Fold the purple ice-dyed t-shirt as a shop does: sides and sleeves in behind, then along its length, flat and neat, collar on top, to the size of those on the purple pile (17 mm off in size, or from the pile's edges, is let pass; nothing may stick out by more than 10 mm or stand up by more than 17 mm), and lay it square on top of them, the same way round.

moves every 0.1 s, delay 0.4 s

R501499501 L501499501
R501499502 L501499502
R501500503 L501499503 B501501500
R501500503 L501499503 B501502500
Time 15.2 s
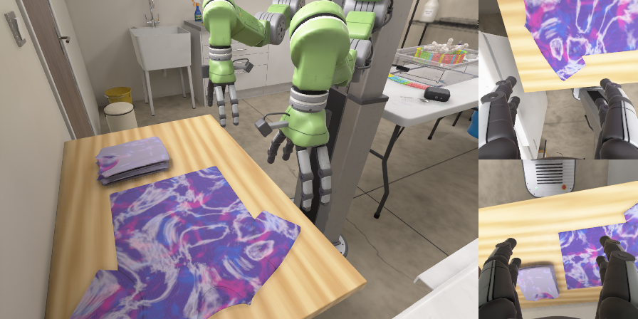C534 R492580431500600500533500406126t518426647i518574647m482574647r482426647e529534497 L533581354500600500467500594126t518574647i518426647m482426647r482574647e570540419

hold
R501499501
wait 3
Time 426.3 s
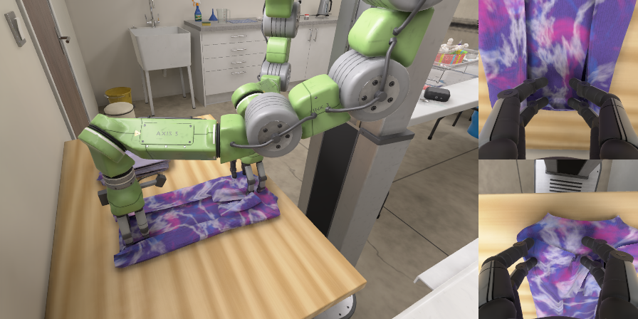C534 R511626405499600500546500411074t518455647i518545647m482545647r482455647e536568478 L443626357500600500545500411032t518524646i518476647m482476646r482524646e520556361

L494499497
Rt500500501
hold
hold
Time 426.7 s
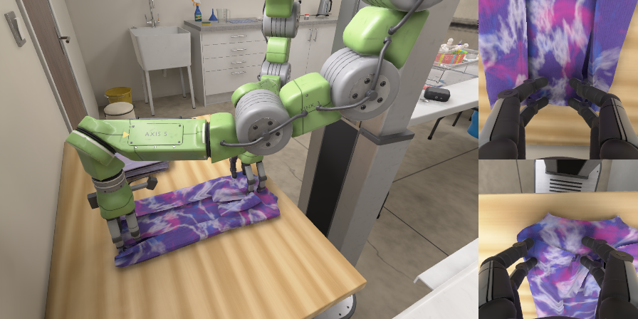C534 R511626405499600500546500411074t518455646i518545647m482545647r482455647e536568478 L439626355500600500545500411032t518524646i518476647m482476646r482524646e516554360

Rr500499500
L501500500
hold
hold
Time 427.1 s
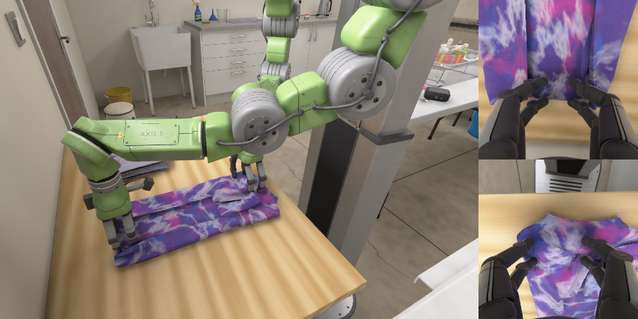C534 R511626405499600500546500411073t518455647i518545647m482545647r482455647e536568478 L438626355500600500545500411032t518524646i518476647m482476646r482524646e514553360

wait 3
Rr500499500 L497499498
L492499496
L489499495
L489499495
L491499495
L491499495
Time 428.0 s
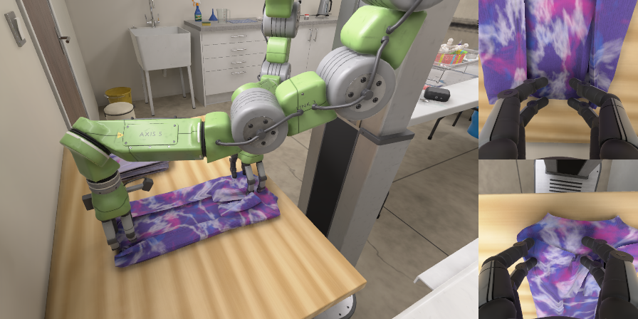C534 R511626405499600500546500411073t518455647i518545647m482545647r482455647e536568478 L437626354500600500545500411032t518524646i518476647m482476646r482524646e514553360

L492499495
L492498495
Rm500499500 L493496496
L493494497
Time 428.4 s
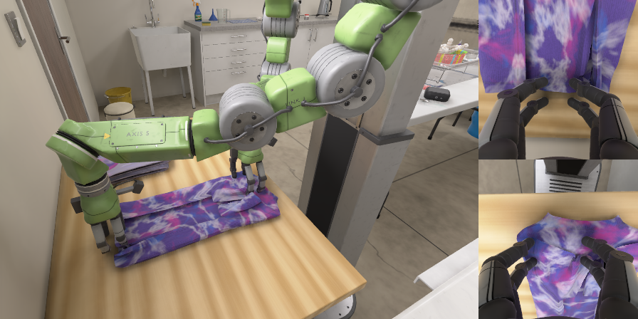C534 R511626405499600500546500411073t518455647i518545647m482545647r482455646e536568478 L432626352500600500545500411032t518524646i518476647m482476646r482524646e509551359

Rt500499499 L495491498
L497488498
L500485500
L503484501
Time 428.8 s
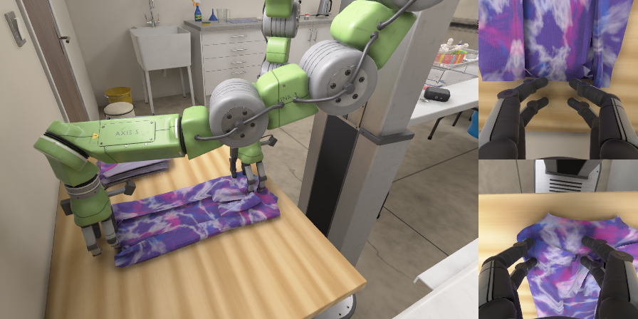C534 R511626405499600500546500411073t518455647i518545647m482545647r482455646e536568478 L429625350500600500545500411032t518524646i518476647m482476646r482524646e505548357

L505483502
Rt500500501 L507483504
L510483505
L512485506
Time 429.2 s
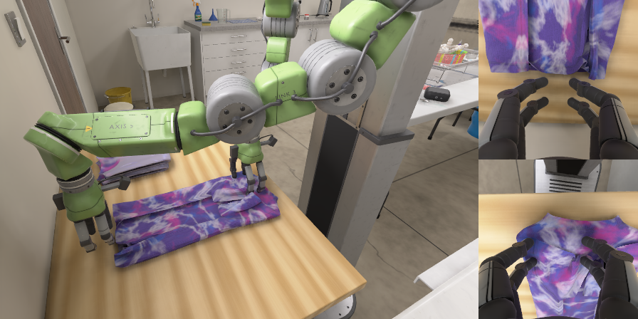C534 R511626405499600500546500411074t518454646i518545647m482545647r482455646e536568479 L427620349500600500545500411032t518524646i518476647m482476646r482524646e503546357

L514488506
L513491506
L512494505
L510496505e507504502
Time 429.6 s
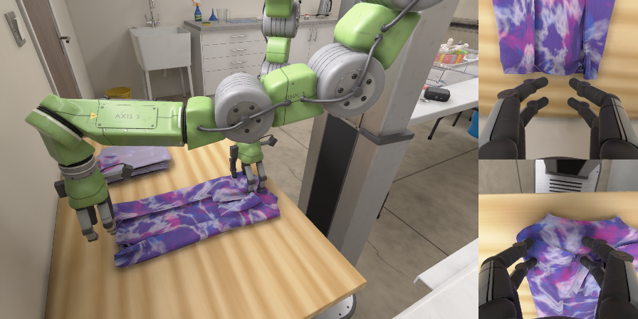C534 R511626405499600500546500411074t518455647i518545647m482545647r482455646e536568478 L430613351499600500545500411032t518524646i518476647m482476646r482524646e507546358

Re501498500 Le504506501
hold
hold
Rt500501500 L501500500
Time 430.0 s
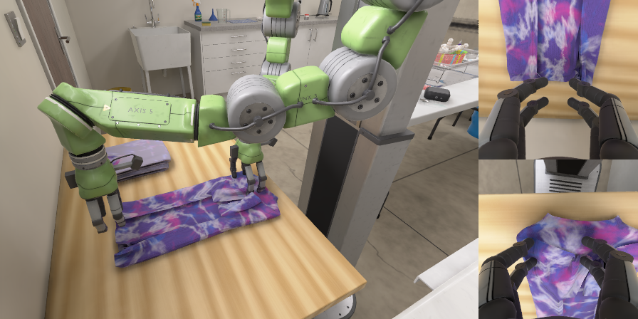C534 R511626405499600500546500411074t518455647i518545647m482545647r482455646e536568478 L435610353499600500545500411032t518524646i518476647m482476646r482524646e512547359

L502499500
R501500501m500500499 L506498498
R501498501m500501500 L510498496500499500500
R501496501 L514498494
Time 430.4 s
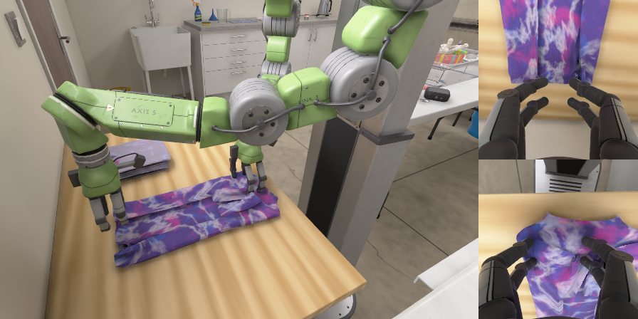C534 R511626405499600500546500411074t518455647i518545647m482545647r482455646e536568478 L436610354500600500545500411032t518524646i518476647m482476646r482524646e513548359

R501494500 L515496493
R501492500 L516496493500499500500
R501490500t500499500m500499500r500501500 L517497493i500501500m500501500
R501489500 L519497493m500500501r500499500
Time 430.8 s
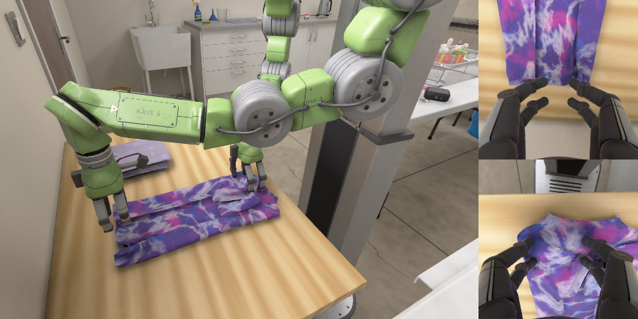C534 R511625406500600500546500411073t518455647i518545647m482545646r482455647e536568478 L439609353500600500546500411032t518524646i518476647m482476646r482524646e515549359

R501490500t500501500 L520496493m500500501
R501492500t500505500i500494500m500494500r500506500 L521496493500499500500m500499500
R501494500500501500500t500502500i500498500m500498500r500502500 L522497494m500500499
R500495500t500504500i500493500m500493500r500506500 L522497494500498499500i500499500
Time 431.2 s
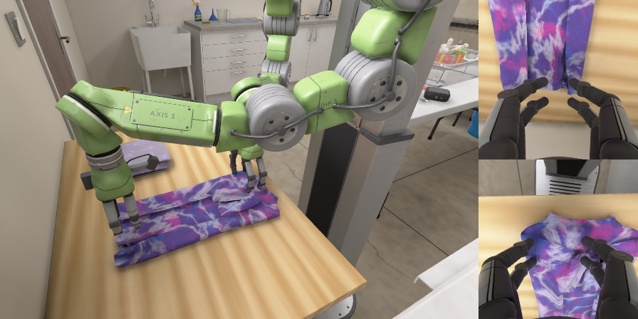C534 R511622406500600500546500411073t518455647i518545647m482546647r482454647e536567478 L445608350499600500547500412032t518524646i518476647m482476646r482524646e521551359

R500495500t500500499i500499500m500499500r500501500 L523497494i500501500m500502500
R501495499t500501500 L523497494t500499500i500499500m500501500
R501494499500501500500t500502500i500499500m500499500r500501500 L524497495500499500500i500500499
R500494499t500504500i500494499m500494499r500506499 L525496496i500499500
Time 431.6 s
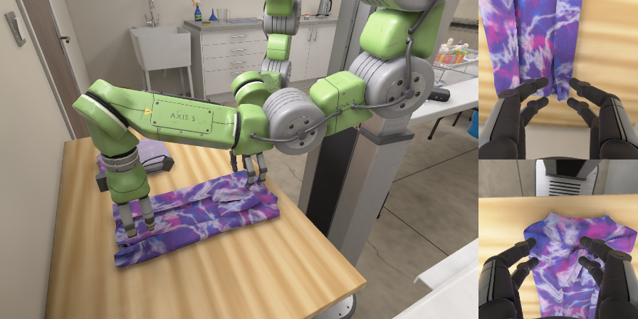C534 R511619406500600500545500411068t518458647i518542647m482542647r482458647e536566478 L454607347499600500548501412031t518524646i518477647m482476647r482523646e529552358

R499494498t500502500i500498500m500498500r500502500 L525497497500499500500i500501500
R499495498t500505500i500493500m500493500r500507500 L525497498500499499500i500500501
R500494498500501500500t500511499i500486498m500486498r500514498 L525498499500499499500i500501500m500501500
R499494497t500502500i500497500m500497500r500503500 L525498499m500500501
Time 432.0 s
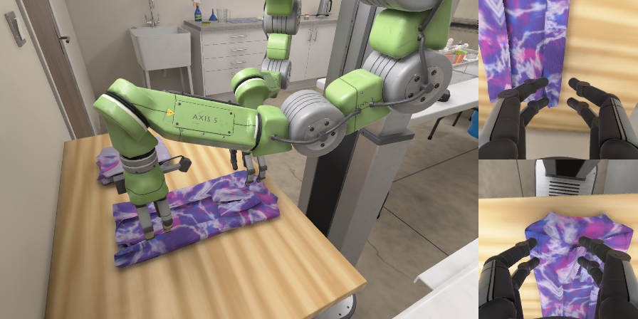C534 R511617405500600500544500410064t518460647i518540647m482540646r482460647e536566478 L463605345499600500550500413030t518523646i518477646m482477646r482523646e537553359

R498494497t500507499i500490499m500490499r500510499 L525498500500498500500m500499500
R498495496500501500500t500498500i500505501m500505501r500495501 L525498501m500499500
R498495496t500501501i500502501m500502501r500499501 L525498502
R498495495500501500500t500499501 L525499502500499499500
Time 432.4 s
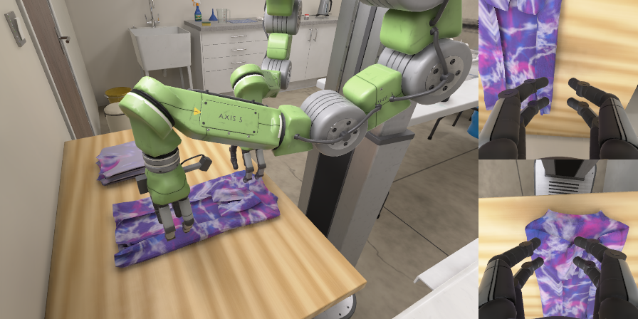C534 R511614404500600499544499410045t518468646i518530646m482530646r482470646e535566476 L473604344500600500551500414030t518523646i518477647m482478646r482523646e547553360

R497496495t500502500i500499500m500499500r500501500 L524499503m500501500
R496496494500501501500t500503499i500495499m500495499r500505499 L523499504r500499500
R497496494t500508498i500487497m500487497r500513497 L523500504500499500500
R497497494500501500500t500501500i500499500m500499500r500501500 L522500505
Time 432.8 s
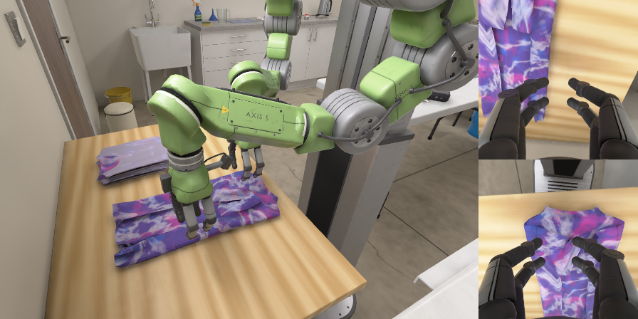C534 R509612403500600499543499410046t518468646i518531647m482531646r482469647e535565474 L484604345499600500552500415030t518523646i518477647m482477647r482523646e557553362

R496498494t500508499i500490498m500490498r500510498 L521500505500498499500
R496498494500501500500t500499502i500503502m500502502r500497502 L520500506e518501504
R496498494t500503500i500495500m500495500r500505500e498501496 L519500506500499500500e518506504
R496498494500501500500t500509497i500486496m500486496r500514496e497497493 L519500506t500496499i500506498m500506498r500495499e518507503
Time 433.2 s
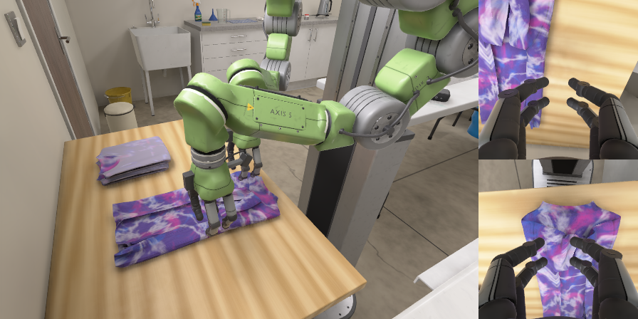C534 R508611400500600500542500409035t518473645i518524645m482524645r482476645e534565471 L493603346499600500553500415030t518523646i518477647m482478647r482522646e566553364

R496498493t500502500i500500501m500500501r500500501e497498492 L518500506t500499500i500501500m500501500r500500501
R497499493t500502500i500499500m500499500r500501500 L516500507500499499500m500499500
R497500494t500497502i500508503m500507503r500493503 L514501506m500497501r500502501
R496499495i500504501r500496501 L513500505r500501500
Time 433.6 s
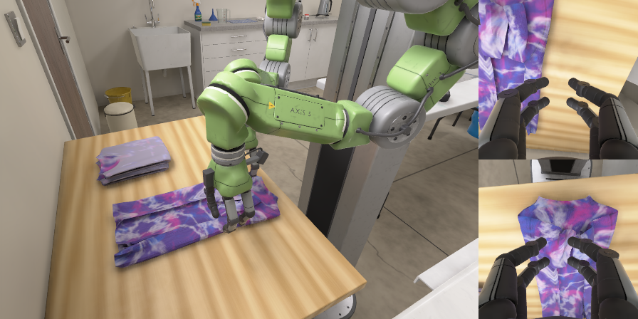C534 R506610397500600500540500409030t518475646i518522646m482522646r482478646e533566468 L501603349499600500555500416030t518523646i518477647m482478647r482522646e574553366

R496499496500501500500m500503501 L511500505i500499500
L507500503
R500500499 Le501515499
Le499515499
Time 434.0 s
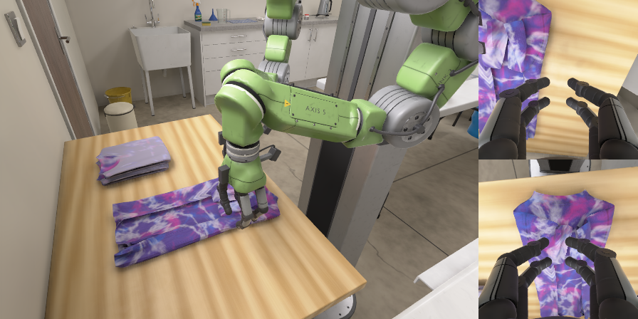C534 R505610394500600500540500408025t518478646i518520646m482520646r482480646e532565465 L508603351500600500556500417027t518522646i518479646m482478646r482522647e581553367

hold
Le499512499
Le499512500
L500500501
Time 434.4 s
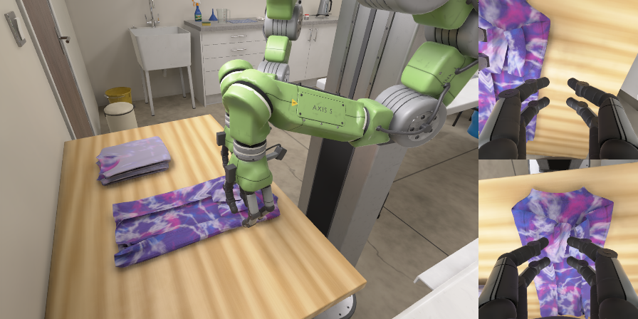C534 R504610394500600500539500408028t518478646i518522647m482522647r482478647e531565463 L510603352500600500556500417028t518522646i518478646m482478647r482522647e584553367

R499500500 L499500501
hold
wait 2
R500501501t500502499i500497499m500497499r500503499
R500503501500501500500t500505499i500492498m500492498r500508498
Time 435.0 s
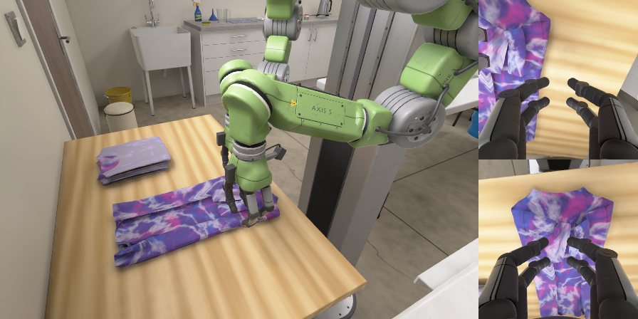C534 R504610394500600500539500408028t518478646i518522647m482522647r482478647e531565463 L510604353500600500556500417028t518522646i518478646m482478647r482522647e584554367

R499505501t500501500i500497500m500497500r500502500
R499506501500502500500t500504499i500493498m500494498r500506498
R499506501t500498501i500504501m500504501r500496501
R499507501500502500500
R499507501500502500500
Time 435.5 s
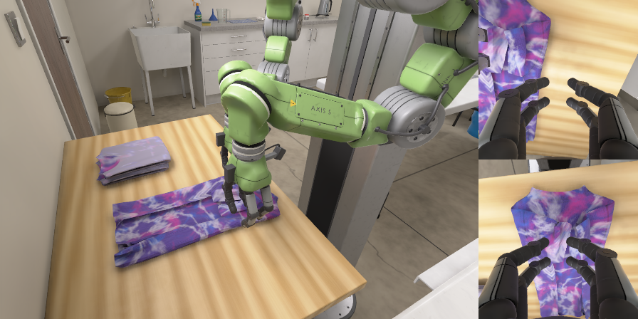C534 R504610394500600500539500408024t518480646i518519646m482519646r482480646e531566463 L510604353500600500556500417028t518522646i518478646m482478647r482522647e584554367

R499508500500502500500
R499508501500502500500
R499509501500503501500
R500509501500503500500
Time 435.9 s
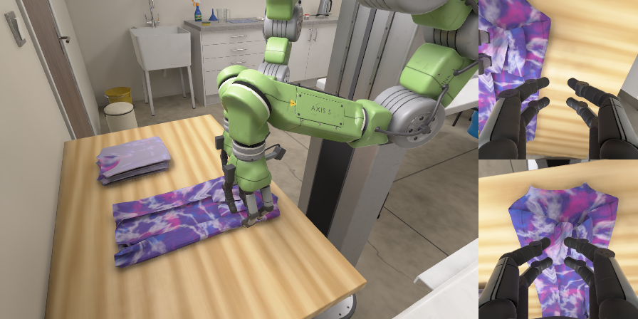C534 R503613394500600500536500407022t518480646i518518646m482519646r482481646e532567463 L510604353500600500556500417028t518522646i518478646m482478647r482522647e584554367

R500509500499502500500
R499509501499502500500
R499509501500502500500
R500509501500502500500
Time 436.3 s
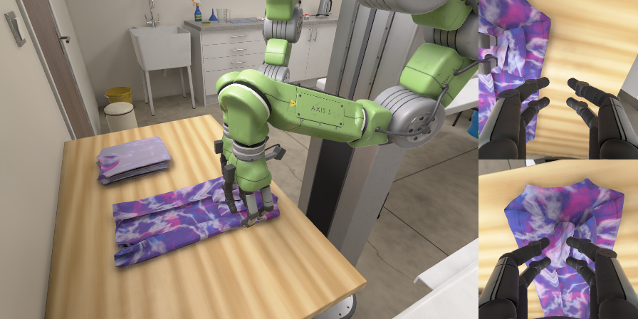C534 R503617394500600500533500406025t518479647i518520646m482521646r482479646e532568464 L510604353500600500556500417028t518522646i518478646m482478647r482522647e584554367

R500508500500502500500
R500507500500502500500
R500507500500502500500
R500506501500502500500
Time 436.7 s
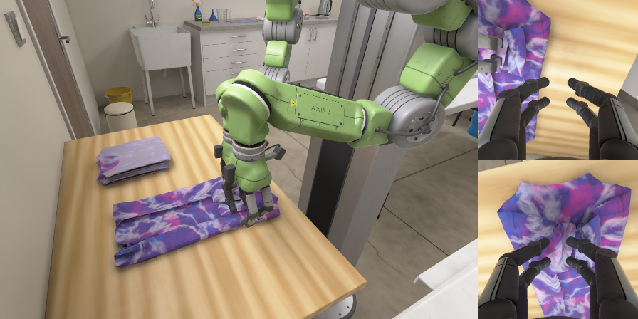C534 R502621394500600500530500405025t518479647i518521646m482521646r482479646e532570464 L510604353500600500556500417028t518522646i518478646m482478647r482522647e584554367

R500505501t500502500i500498500m500498500r500502500
R500503501t500504499i500495499m500495499r500505499
R500501502t500511496i500485495m500485495r500515495
R500500503t500519492i500473488m500473488r500527488
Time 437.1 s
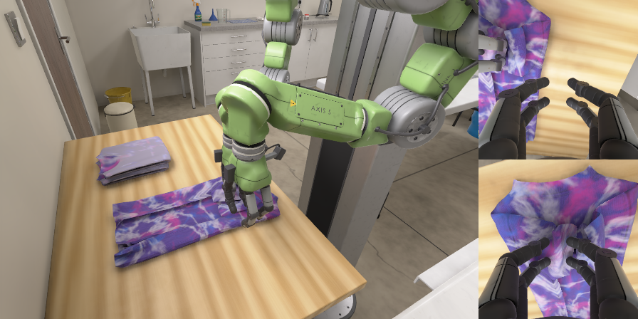C534 R502624394500600500527500404025t518479647i518521646m482521646r482479646e532570464 L510604353500600500556500417028t518522646i518478646m482478647r482522647e584554367

R500500503t500524488i500467481m500467481r500533481
R500500503t500519491i500474485m500473485r500527485
R499500503t500519491i500475486m500473485
R499500503t500519490i500473484m500472484r500528484
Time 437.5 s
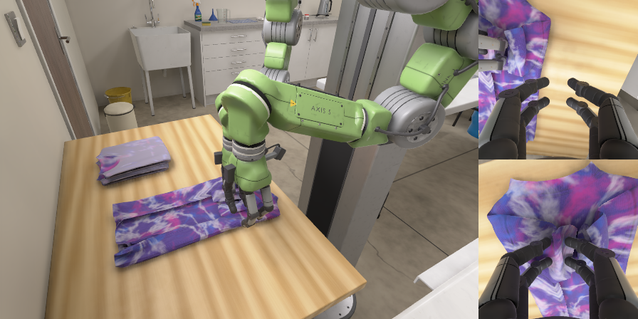C534 R502625394500600500526500404016t518484645i518516645m482516645r482484645e532571465 L510604353500600500556500417028t518522646i518478646m482478647r482522647e584554367

Rt500520489i500472483m500471482r500529483
R500500502i500471483m500470482
R500500503
hold
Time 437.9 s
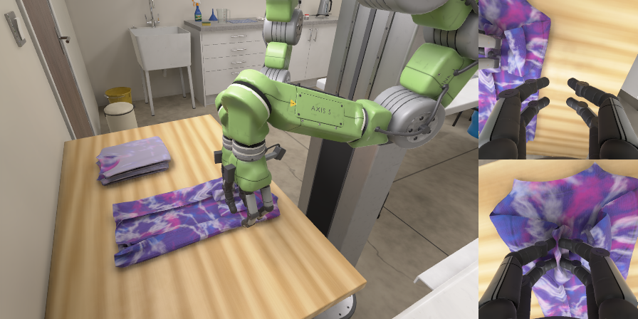C534 R502625396500600500526500404000t518491643i518507642m482508643r482492643e533571466 L510604353500600500556500417028t518522646i518478646m482478647r482522647e584554367

Rt500521489i500471482r500530482
hold
Rm500470481
R500499500t500522488
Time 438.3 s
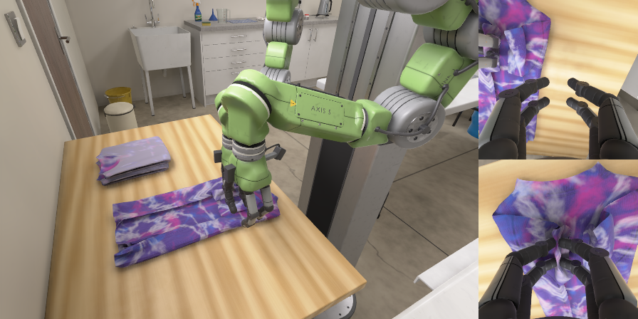C534 R502625397500600500526500404000t518491644i518507643m482508643r482491643e533571466 L510604353500600500556500417028t518522646i518478646m482478647r482522647e584554367

Ri500470481m500469481r500531481
R500499501
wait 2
Rm500469480
R500499500
R500497500
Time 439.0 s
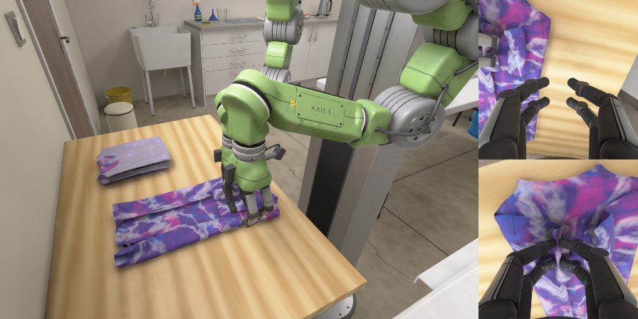C534 R502625397500600500526500404000t518491644i518507643m482508644r482492644e533571467 L510604353500600500556500417028t518522646i518478646m482478647r482522647e584554367

R500495500
R500494501499500500500
R500493501
R500493502498499500500
R499492502
R498492503498499499500
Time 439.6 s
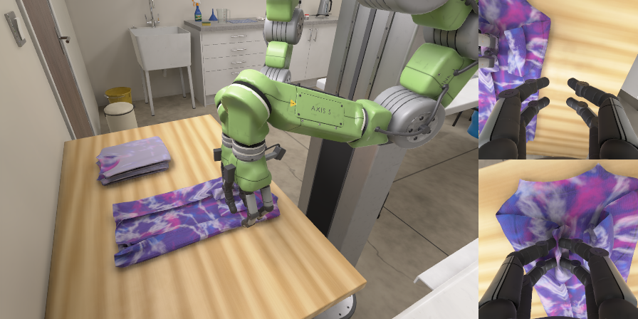C534 R501624397500600500526500404000t518491644i518507643m482508644r482492644e533570466 L510604353500600500556500417028t518522646i518478646m482478647r482522647e584554367

R498492504498499499500 L500500501
R498492505497499499500 L501500504
R497492506496499499500 L501500508
R497492507496499499500 L501501510
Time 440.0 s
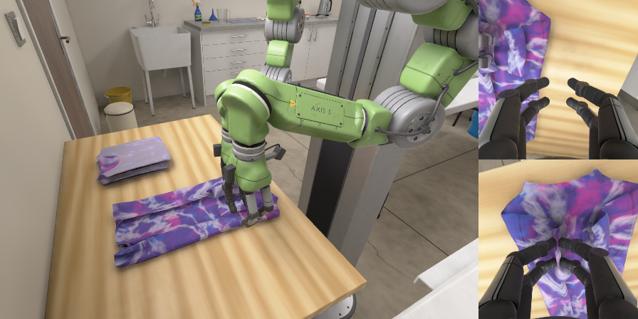C534 R501621397500600498527498404000t518491644i518507643m482508644r482492644e534570468 L510604353500600500556500417028t518522646i518478646m482478647r482522647e584554367

R497492507496498499500 L501501511t500501500i500499500
R496493508496498499500 L502501513
R496493509495498499500 L502501514500501500500m500499500r500501500
R495494509495498499500 L502502514
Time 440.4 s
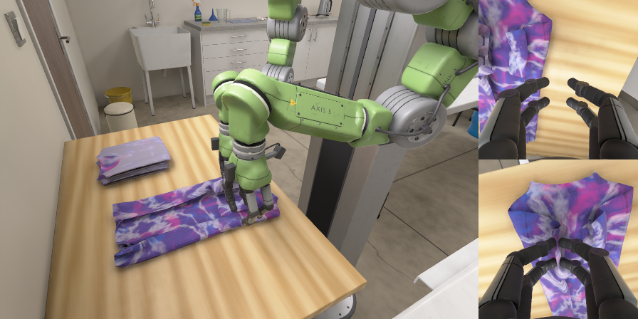C534 R500618399502600493529493404000t519491644i518508643m482508644r482492644e536569469 L510604354500600500556500417028t518522646i518478646m482478647r482522647e585553367

R495494510495498498500 L502503514
R495494510495498498500 L501503514
R496495510494498498500 L501503514500501500500t500501500i500499500m500499500
R495496509494498498500 L501503514
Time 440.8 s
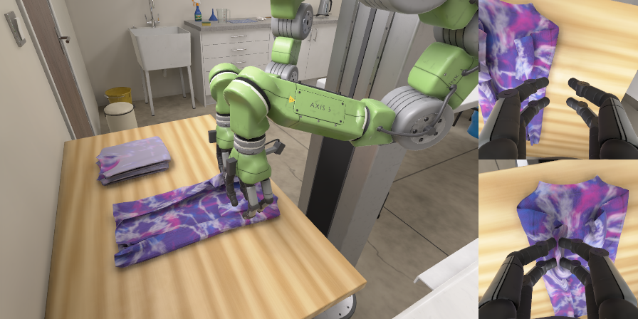C534 R499615402504599487531486406000t519491644i518508643m482508644r482492644e540568472 L510604359500600499555499417029t518523646i518477646m482478647r482522647e586553364

R495496510495498498500 L502504514501501500500r500501500
R495497510495498498500 L502505513
R495498510495498498500 L501505513
R495498509495499498500 L501505512500501500500
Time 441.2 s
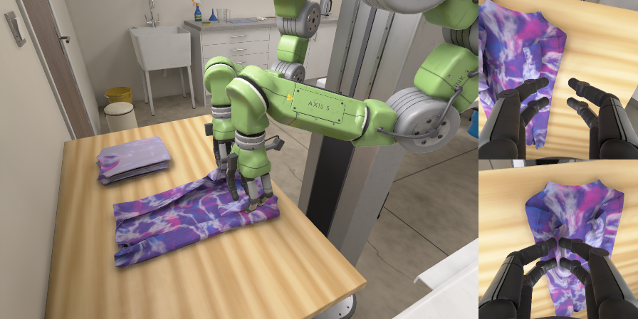C534 R497612406507598479533478408000t519492644i518508643m482508644r482492643e545567473 L511605365500600499555499416030t518523646i518477646m482477647r482523647e587552362

R495499509495499498500 L501505511t500501500i500499500m500499500
R495500509495499499500 L501505510500501500500
R496500509495499499500 L501505510
R496500508495499499500 L501505509
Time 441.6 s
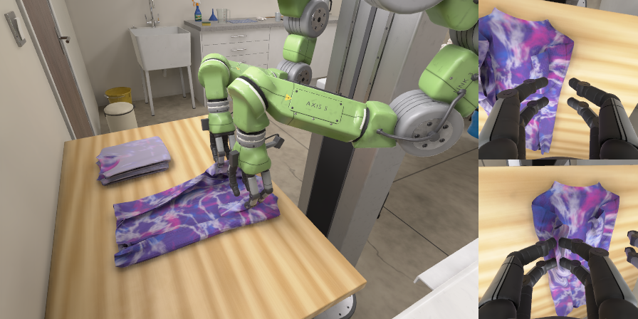C534 R494611410511595472535470411000t519492644i518508643m482508644r482492643e549566471 L511607371500600500554500416031t518524646i518476647m482476647r482524647e587553359

R496501508496499498500 L501505507501501500500r500501500
R496502507497499498500 L501505506
R496501507497499499500 L501505506
R497501506497500499500 L501505505
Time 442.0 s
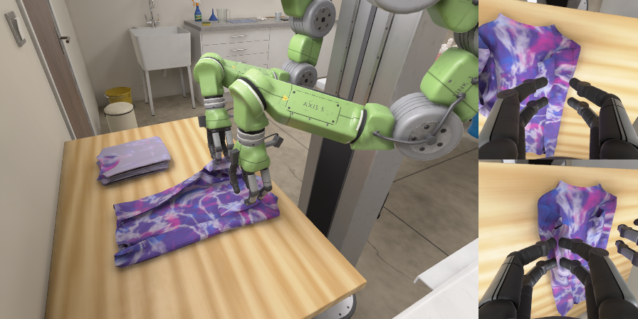C534 R493611413514593465535463414000t519492644i518508643m482508644r482492643e553565467 L512610375500600499553499415033t518524646i518476647m482476647r482524647e586553357

R498502505497500499500 L500504504
R498501503
Le499524499
hold
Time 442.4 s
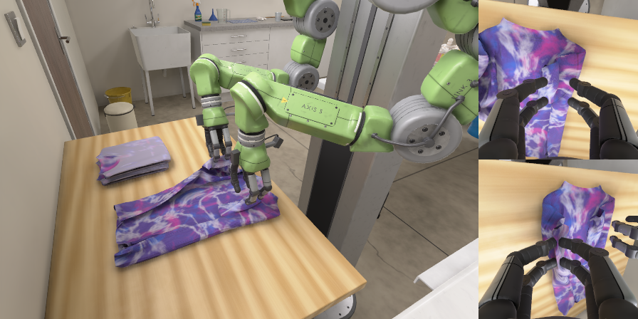C534 R491611416516590460536457417000t519492644i518508644m482508644r482492643e553565464 L512612378500600500552500415033t518524646i518475647m482475647r482525647e585554356

hold
hold
Le499524499
Lt500504500i500496500m500496500r500504500
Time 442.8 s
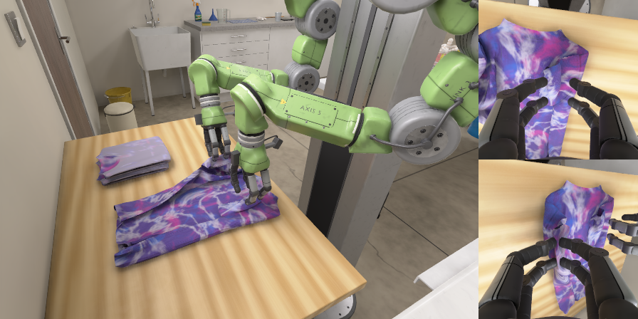C534 R490611417517589458535455418000t519492644i518508644m482508644r482492643e553565462 L512613379500600500552500415033t518524646i518475647m482475647r482525647e585554355

L500501501
L500503502500499500500e499505499
L499503502500498500500
L499504502500498500500
L499504502500498500500
L499505502500498500500
L499505502500497500500
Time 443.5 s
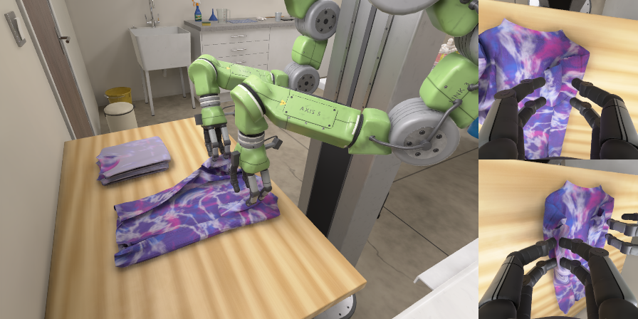C534 R490612417517589458535455418000t519492644i518508644m482508644r482492643e553565462 L512614379500600500553500415040t518528646i518472647m482472647r482528647e585555355

L499506501499497500500
L499507501500497500500
L499507501500498501500
L500508501500498501500
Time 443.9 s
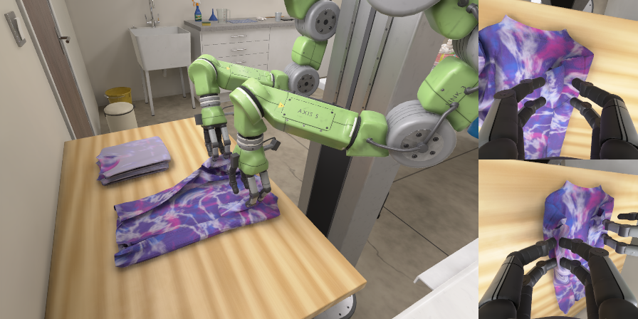C534 R490611417517589458535455418000t519492644i518508644m482508644r482492643e553566462 L511615380500600500555500417041t518528646i518472647m482472647r482529647e584556355

L500508501500498500500
L500508501500497500500
L500507501500497500500
L500507501500498500500
